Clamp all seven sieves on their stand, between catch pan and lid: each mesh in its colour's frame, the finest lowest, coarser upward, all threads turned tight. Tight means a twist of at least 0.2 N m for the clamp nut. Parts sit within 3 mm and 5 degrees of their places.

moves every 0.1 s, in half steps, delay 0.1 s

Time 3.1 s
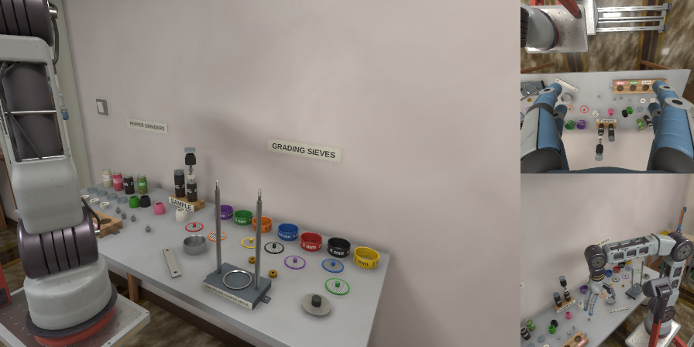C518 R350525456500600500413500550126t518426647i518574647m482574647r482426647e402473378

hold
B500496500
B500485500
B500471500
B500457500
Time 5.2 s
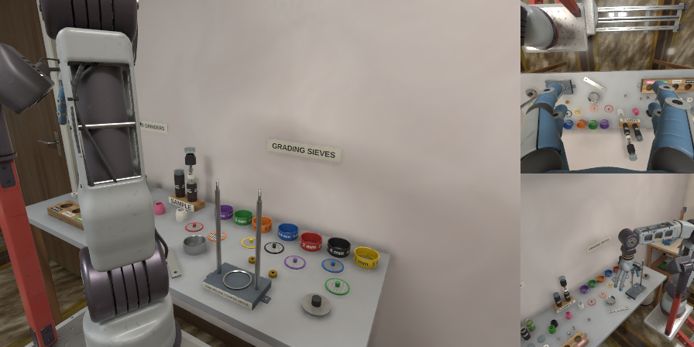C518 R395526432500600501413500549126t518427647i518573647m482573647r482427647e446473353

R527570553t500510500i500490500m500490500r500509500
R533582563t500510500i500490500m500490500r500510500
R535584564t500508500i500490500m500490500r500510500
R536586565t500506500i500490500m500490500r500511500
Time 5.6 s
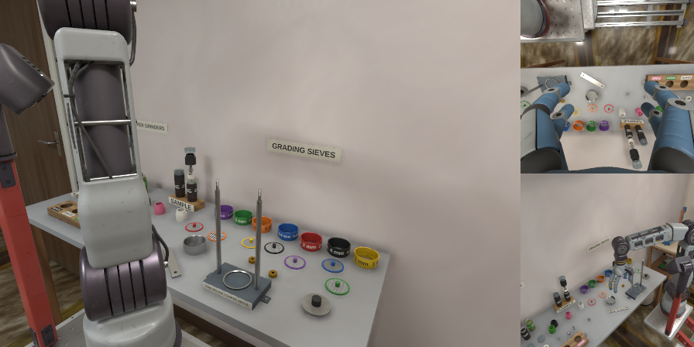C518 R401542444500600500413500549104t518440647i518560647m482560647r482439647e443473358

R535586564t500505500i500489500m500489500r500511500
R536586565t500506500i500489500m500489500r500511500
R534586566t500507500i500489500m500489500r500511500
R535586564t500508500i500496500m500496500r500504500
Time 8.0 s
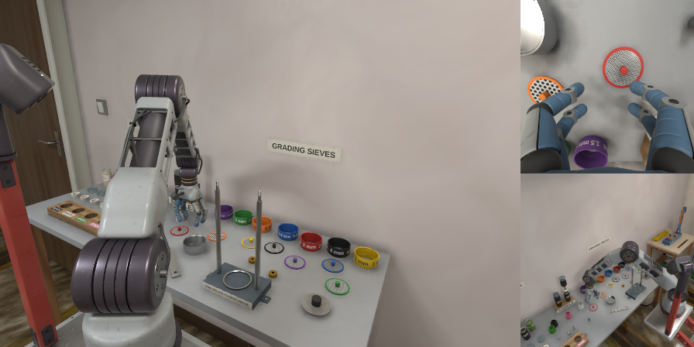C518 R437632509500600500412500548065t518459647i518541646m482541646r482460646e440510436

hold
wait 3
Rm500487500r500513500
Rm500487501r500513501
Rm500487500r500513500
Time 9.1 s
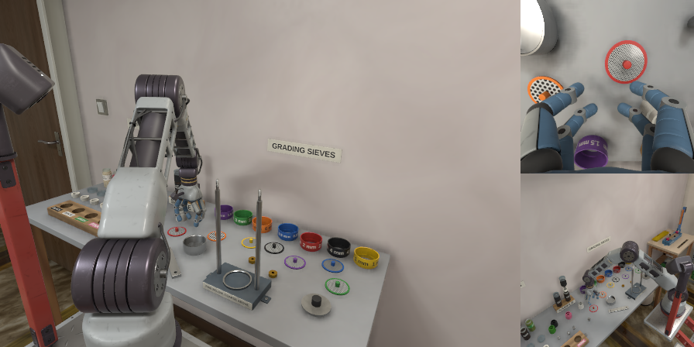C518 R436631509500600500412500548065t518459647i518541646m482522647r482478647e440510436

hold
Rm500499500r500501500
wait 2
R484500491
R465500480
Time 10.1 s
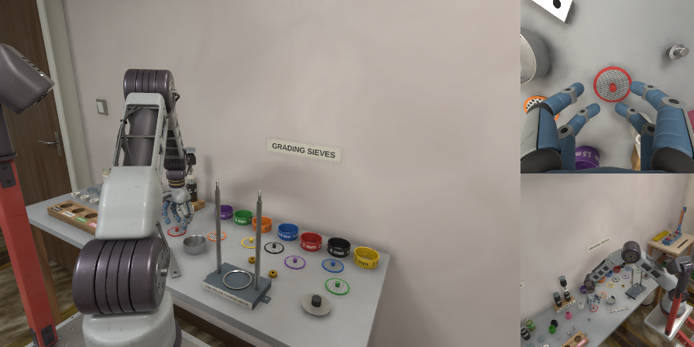C518 R425632502500600500412500548065t518459647i518541646m482519647r482481647e435507433

R482500487
R493500496
hold
hold
hold
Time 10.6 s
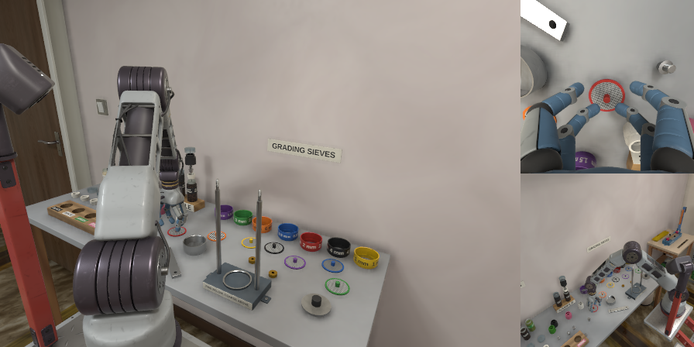C518 R421632500500600500412500548065t518459647i518541646m482519647r482481647e432506431

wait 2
R500514500502502501500
R500526500
R502532501500500500500
R502526501
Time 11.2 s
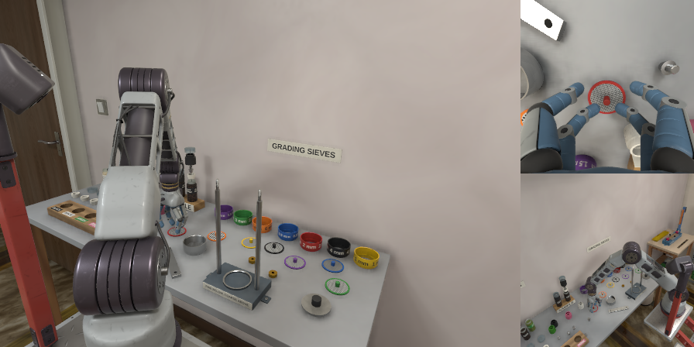C518 R421634500500600500413500549065t518459647i518541646m482519647r482481647e432507433

R500516500
hold
hold
hold
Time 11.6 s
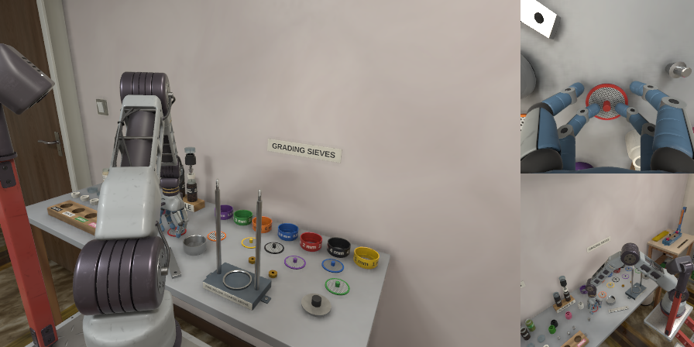C518 R421638500500600500413500549065t518459647i518541646m482519647r482481647e432509434

Rm500487498r500513498
hold
Rm500487498r500513498
Rm500487497r500513497
Rm500486495r500514495
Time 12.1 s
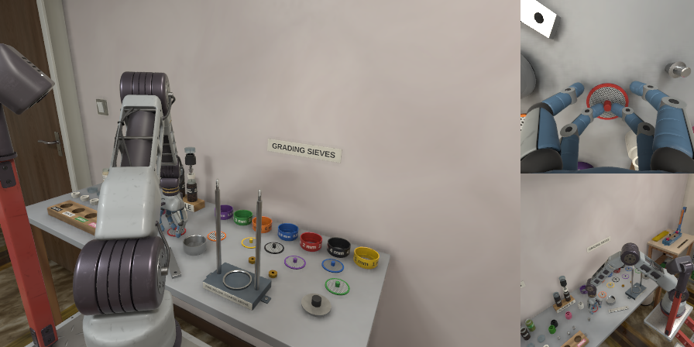C518 R421638500500600500413500549065t518459647i518541646m482512647r482488647e432509434

Rr500514495
R500502500
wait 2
R500484500
R502466501
R510450499
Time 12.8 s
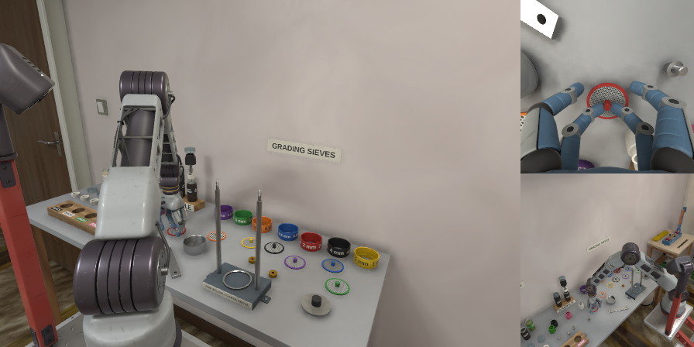C518 R421636500500600500413500549065t518459647i518541646m482511647r482488647e432508434

R520446498
R538452494
R556468491
R580484489
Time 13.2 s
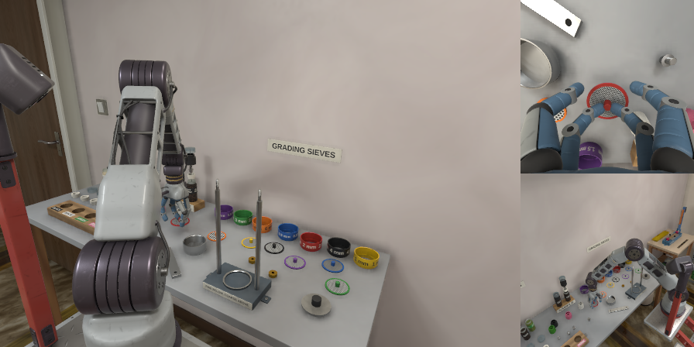C518 R427626499500600501413500549065t518459647i518541646m482511647r482488647e435502428

R598492487
R607498486
R607500483
R608500484
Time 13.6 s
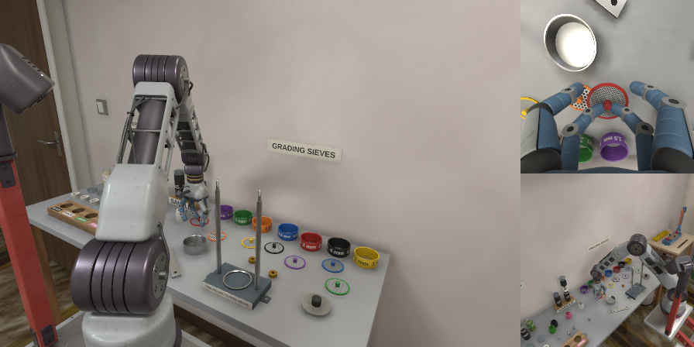C518 R448624496499600500413499549065t518459647i518541646m482511647r482488647e445499426

R608500484
R608500484
R608500484
R608500484
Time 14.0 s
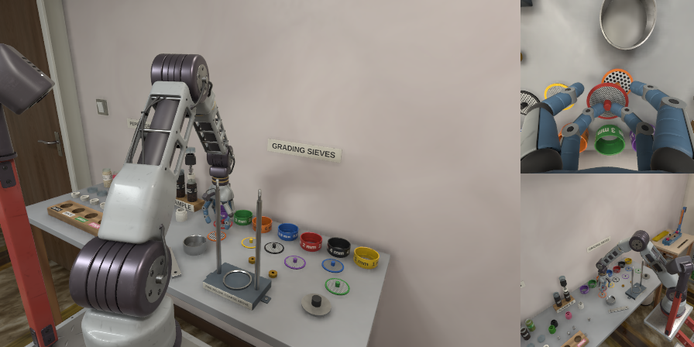C518 R471624492499600500413499549065t518459647i518541646m482511647r482488647e456498424

R608502484
R608500484
R608500484
R607500483
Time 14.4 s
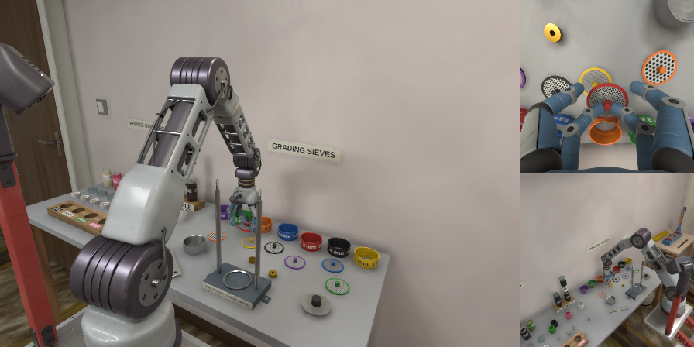C518 R494624489499600500413499549065t518459647i518541646m482511647r482488647e468500423

R606502485
R607500486
R608500484
R608500484
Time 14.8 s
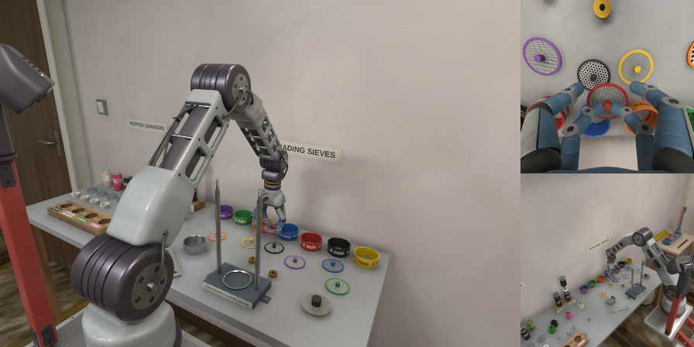C518 R517624486500600500413500549065t518459647i518541646m482511647r482488647e479503421

R606500485
R600502486
R591500486
R570500490
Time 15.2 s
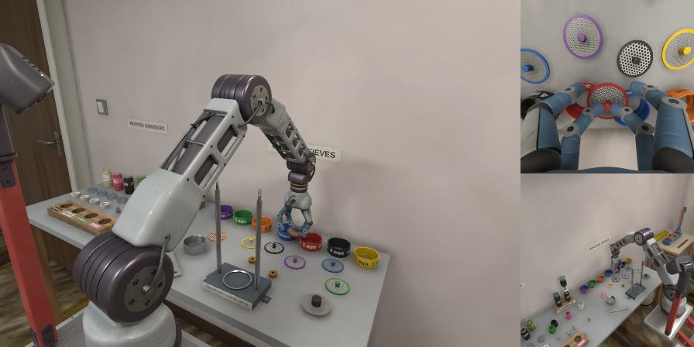C518 R539624482500600500413500549065t518459647i518541646m482511647r482488647e491508420

R548500493
R524500498
hold
hold
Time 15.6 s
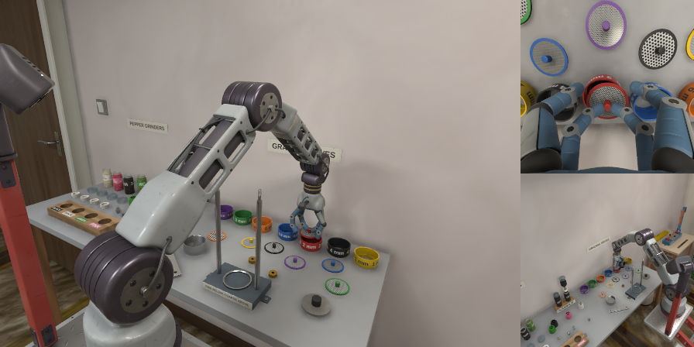C518 R548624481500600500413500549065t518459647i518541646m482511647r482488647e497512419

hold
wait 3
R505510499
R511520497
R511524497
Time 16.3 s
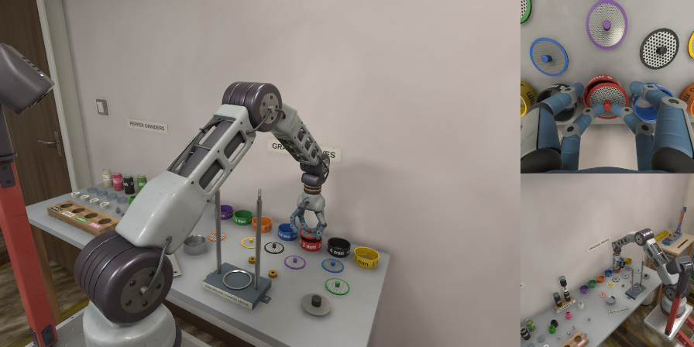C518 R548625481500600500413500549065t518459647i518541646m482511647r482488647e497512420

R507520500
R504522500
R502524501
R500524500
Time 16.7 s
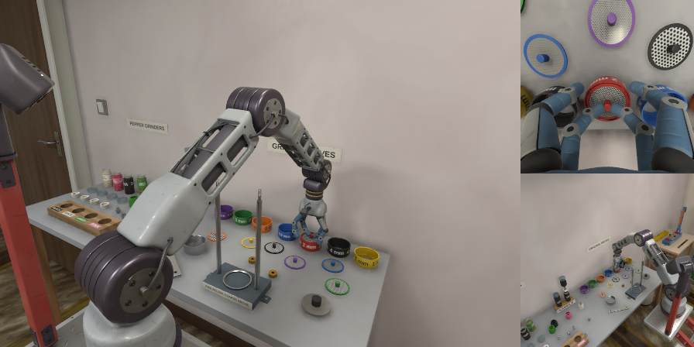C518 R550630480500600500413500549065t518459647i518541646m482511647r482488647e499515421

R500522500
R500514500
hold
hold
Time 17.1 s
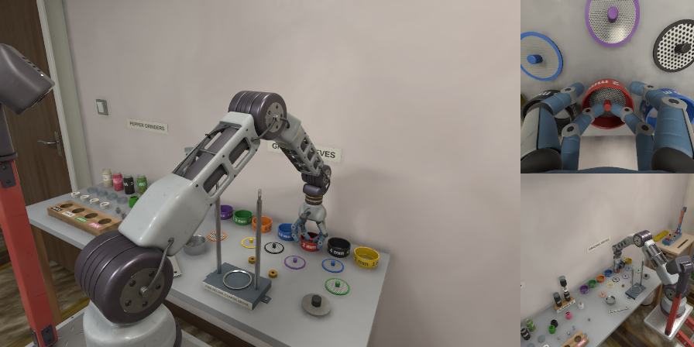C518 R550634480500600500413500549065t518459647i518541646m482511647r482488647e500517422

Rm500508500r500493500
Rm500510499r500490499
Rr500491499
Rm500507500r500493500
Rm500501500r500499500
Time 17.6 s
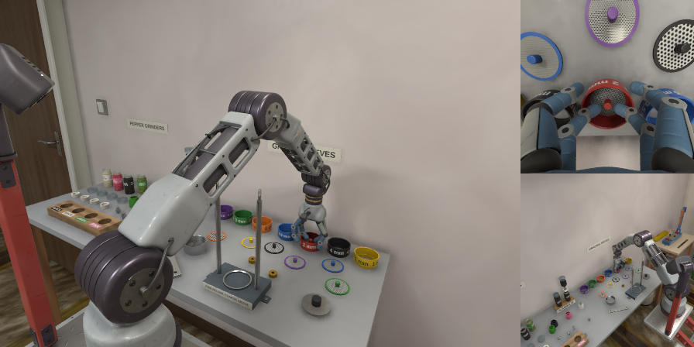C518 R550634480500600500413500549065t518459647i518541646m482519646r482481647e500517422

Rm500499501r500500501
Rm500497501r500501501
Rm500497501r500502501
Rm500499500r500503501
Rr500503501
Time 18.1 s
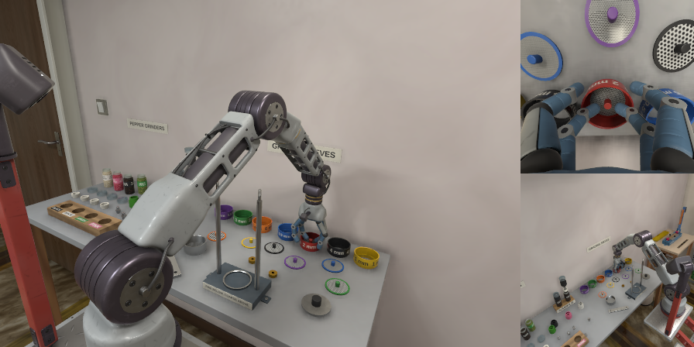C518 R550634480500600500413500549065t518459647i518541646m482518647r482481647e500517422

Rr500501500
Rm500501500r500499499
R500496500r500498499
R500484500r500498499
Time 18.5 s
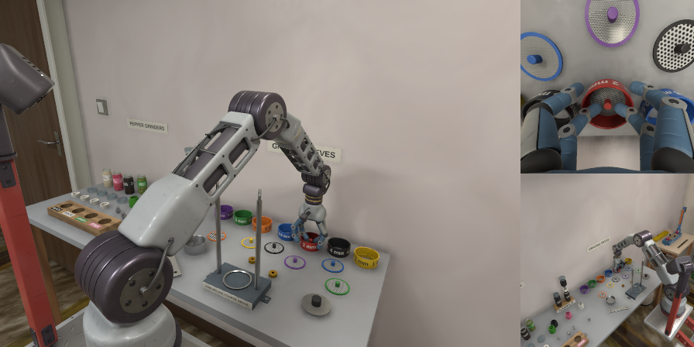C518 R550634480500600500413500549065t518459647i518541646m482519647r482482647e500517422

R500470500
R498466496
R491470488
R479482469
